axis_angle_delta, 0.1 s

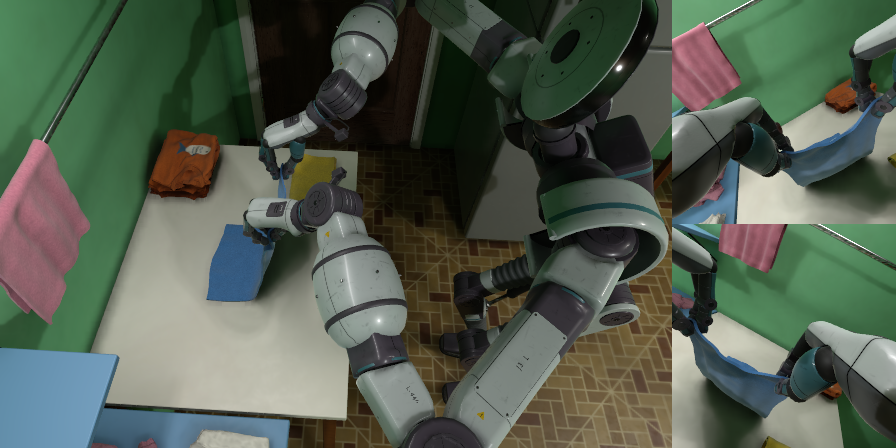R 699 -71 1055, 17 16 -97, 98 10 18, 0, tips 21 43 154, 27 64 155, 7 62 154. L 696 118 1063, 16 -15 -98, -98 10 -18, 0, tips 20 -47 154, 31 -62 154, 5 -62 155. Base. Camera 518 735 1963, 3 -59 -81, -100 -7 1

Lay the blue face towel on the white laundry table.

right position: -1.8 0.0 -1.7; rotation: -0.07 1.00 0.00 2.1; gripper: 0.1; thumb: 0.4 3.2 -1.2; index: 0.1 -2.1 -0.9; middle: 0.0 -0.8 -0.4
left position: -1.8 0.0 -1.7; rotation: -0.02 1.00 0.00 2.5; thumb: 0.5 -2.9 -1.2; index: -0.3 1.7 -0.8; middle: 0.2 1.0 -0.5
base: 0.0 0.0 0.0
